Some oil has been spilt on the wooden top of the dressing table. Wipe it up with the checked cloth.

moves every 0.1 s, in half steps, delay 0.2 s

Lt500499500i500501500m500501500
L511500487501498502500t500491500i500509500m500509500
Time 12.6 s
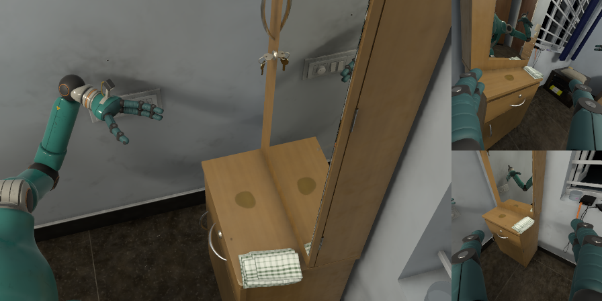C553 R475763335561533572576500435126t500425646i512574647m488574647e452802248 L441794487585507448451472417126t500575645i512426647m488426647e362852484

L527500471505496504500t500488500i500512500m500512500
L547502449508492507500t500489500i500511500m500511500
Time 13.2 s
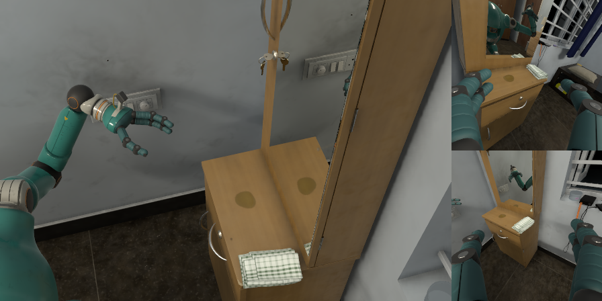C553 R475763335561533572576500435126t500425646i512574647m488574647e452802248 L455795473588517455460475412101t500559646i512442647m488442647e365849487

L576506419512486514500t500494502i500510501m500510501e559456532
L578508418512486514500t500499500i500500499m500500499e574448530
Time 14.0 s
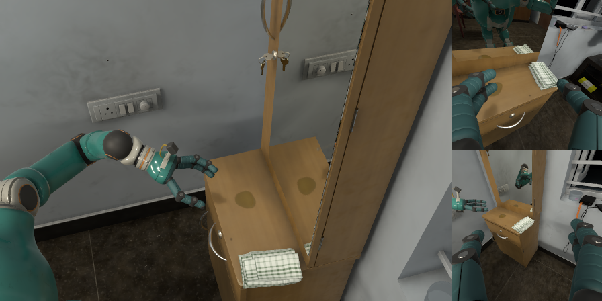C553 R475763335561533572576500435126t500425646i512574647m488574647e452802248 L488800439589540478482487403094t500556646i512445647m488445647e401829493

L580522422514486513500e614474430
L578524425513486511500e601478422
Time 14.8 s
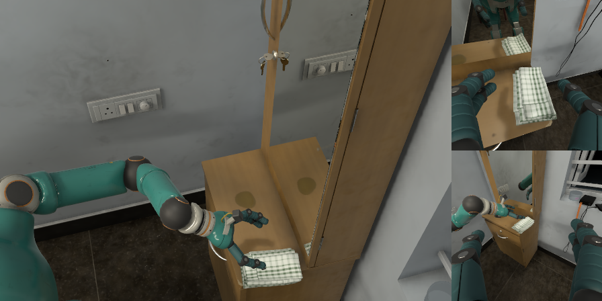C553 R475763335561533572576500435126t500425646i512574647m488574647e452802248 L521815410581559504502504400095t500557646i512445647m488445647e440818463

L511516496e505490497
Le501498502
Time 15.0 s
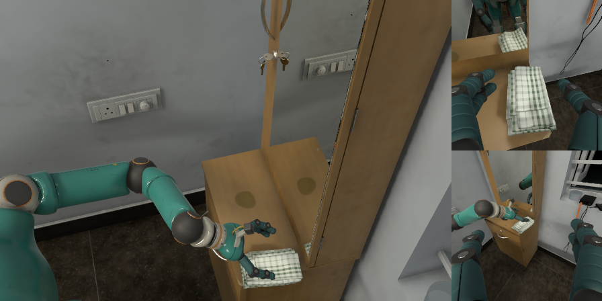C553 R475763335561533572576500435126t500425646i512574647m488574647e452802248 L524819409580560507504507400095t500557646i512445647m488445647e441816462

hold
hold
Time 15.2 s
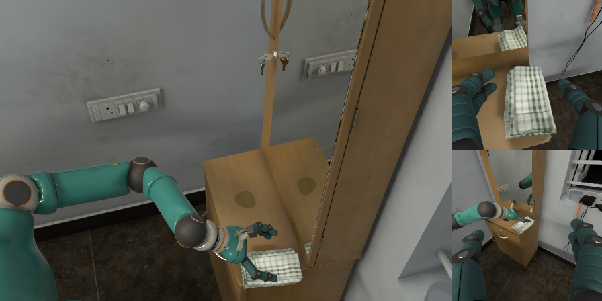C553 R475763335561533572576500435126t500425646i512574647m488574647e452803248 L525820409579561507504507400095t500557646i512445647m488445647e441815462

hold
L512518505
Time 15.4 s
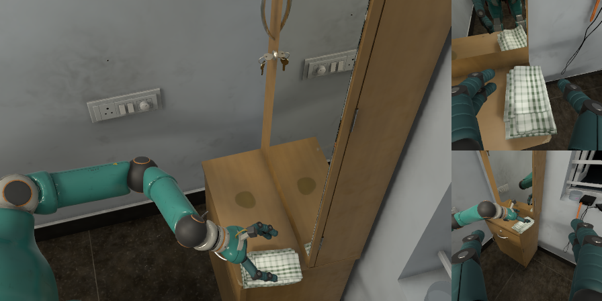C553 R475763335561533572576500435126t500425646i512574647m488574647e452802248 L525820409579560507504506400095t500557646i512445647m488445647e441815462

L523534512500498500500
L526548513500496500500
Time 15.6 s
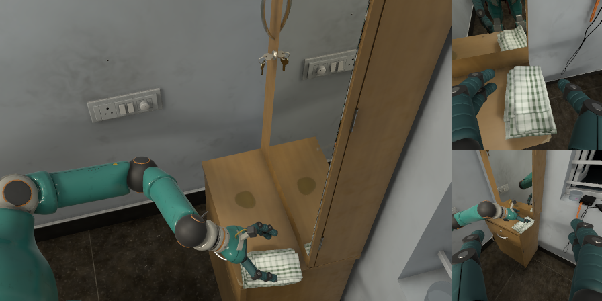C553 R475763335561533572576500435126t500425646i512574647m488574647e452802248 L526821409579560507504506400095t500557646i512445647m488445647e441816462

L522552511500496500500
L515548506
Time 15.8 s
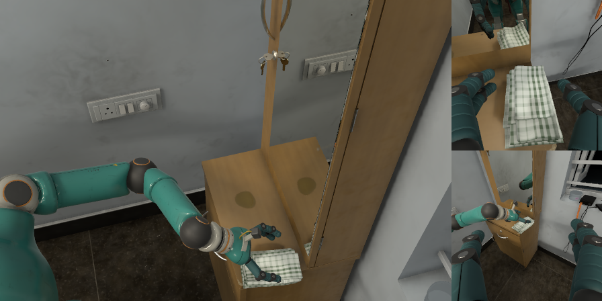C553 R475763335561533572576500435126t500425646i512574647m488574647e452802248 L529826411579561508506506400095t500557646i512445647m488445647e441818462

L506538503500498500500e495508503
L501528502e497498506
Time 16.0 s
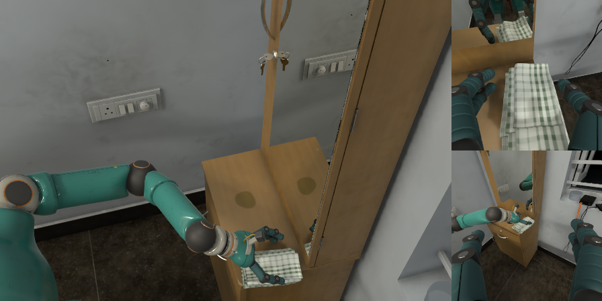C553 R475763335561533572576500435126t500425646i512574647m488574647e452802248 L530831411579561509507506400095t500557646i512445647m488445647e440820461

L501518502e499492507
L500510500e500494504
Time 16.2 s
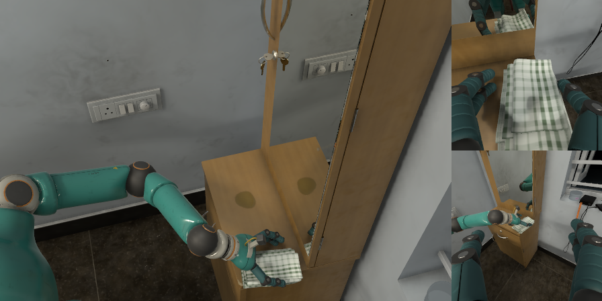C553 R475763335561533572576500435126t500425646i512574647m488574647e452802248 L531834412579561510507506400095t500557646i512445647m488445647e440820462

hold
hold
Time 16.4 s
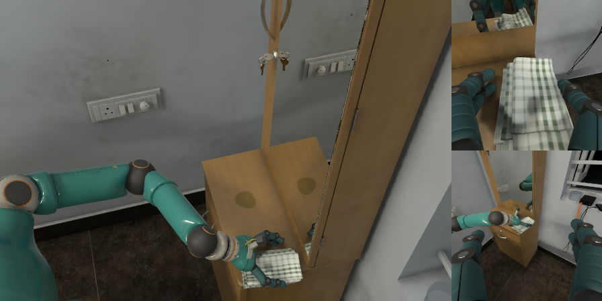C553 R475763335561533572576500435126t500425646i512574647m488574647e452802248 L531835412579560510507507401095t500557646i512445647m488444647e440819462

L501506502t500495500i500504500m500504500
L501502502t500487500i500511500m500512500
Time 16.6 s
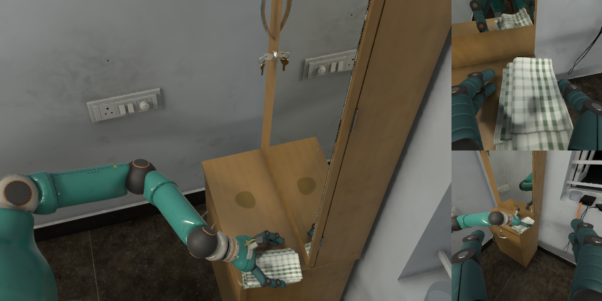C553 R475763335561533572576500435126t500425646i512574647m488574647e452802248 L531835411579560510507507401095t500557646i512445647m488444646e440819462

Li500512500m500513500
Li500511500m500513501
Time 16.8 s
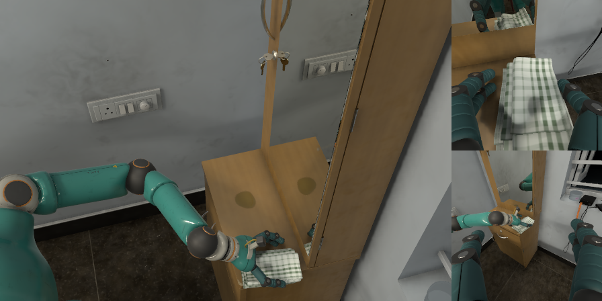C553 R475763335561533572576500435126t500425646i512574647m488574647e452803248 L531835412579560510508507401088t500552646i512448647m488446646e440818462

Lt500496500i500512500m500513501
Lt500497500i500512500m500513500
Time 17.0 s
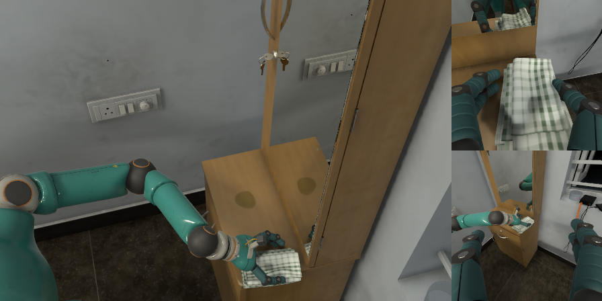C553 R475763335561533572576500435126t500425646i512574647m488574647e452802248 L531834412579560510508507401075t500545646i512456647m488451646e440818463

Lt500496500i500512500m500512500
Lt500494500i500512500m500512500
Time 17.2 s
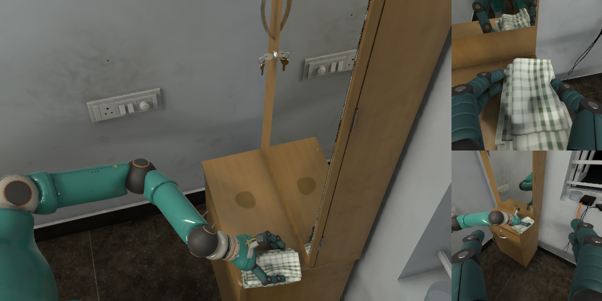C553 R475763335561533572576500435126t500425646i512574647m488574647e452802248 L531834412579560510508507401068t500544646i512462647m488455647e440818463

Lt500489500i500506500m500512500
Lt500488500i500506500m500512500
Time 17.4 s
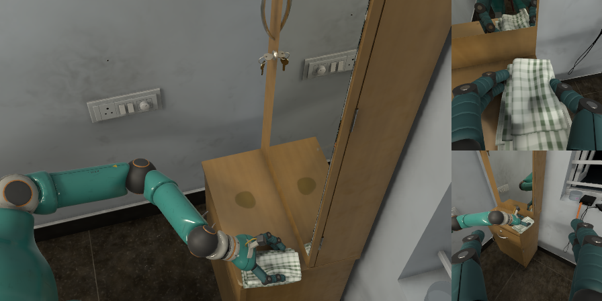C553 R475763335561533572576500435126t500425646i512574647m488574647e452802248 L531834412579560510508507401063t500542646i512467647m488458647e440818463

Lt500488500i500504500m500512500
L498506501t500493500m500512500
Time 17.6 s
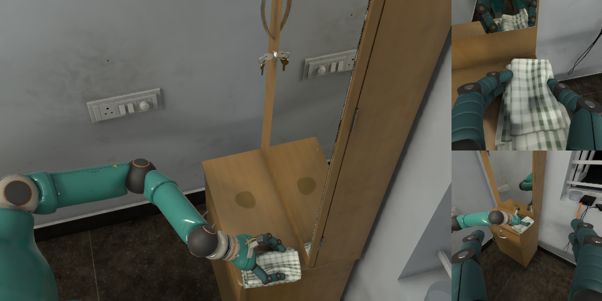C553 R475763335561533572576500435126t500425646i512574647m488574647e452802248 L531834412579560510507507401051t500535646i512472647m488462647e440818463

L494506517498498501500t500494500m500512500
L487504539498494501500t500495499i500504499m500504499
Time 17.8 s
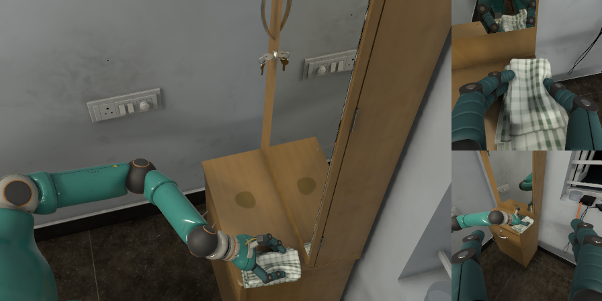C553 R475763335561533572576500435126t500425646i512574647m488574647e452802248 L531834412579560510507507401043t500530646i512475647m488466647e440818463

L479504566499492503500t500485495i500512497m500509497
L474504585499490503500t500478492i500518495m500512496
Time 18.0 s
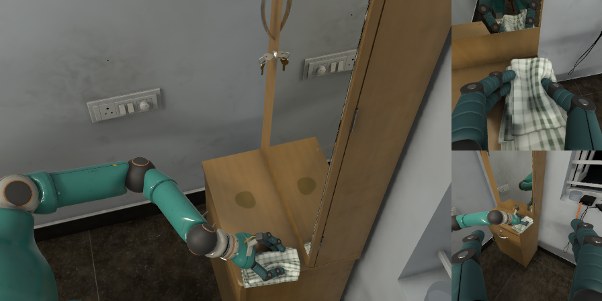C553 R475763335561533572576500435126t500425646i512574647m488574647e452802248 L530834416579560511509507401036t500528646i512476647m488474647e438818465

L472504593499490503500t500484495i500513497m500508498
L472502593499490503500t500494499i500506499m500503500
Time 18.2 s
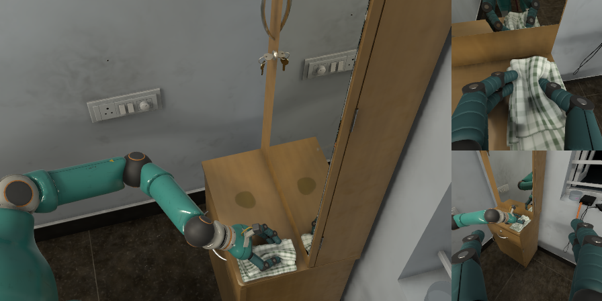C553 R475763335561533572576500435126t500425646i512574647m488574647e452803248 L527834424578560514512506401019t500517642i512485645m488479644e434818471

L473502592499490503500t500501502i500501501
L474502590499488503500t500503503i500499502m500497502
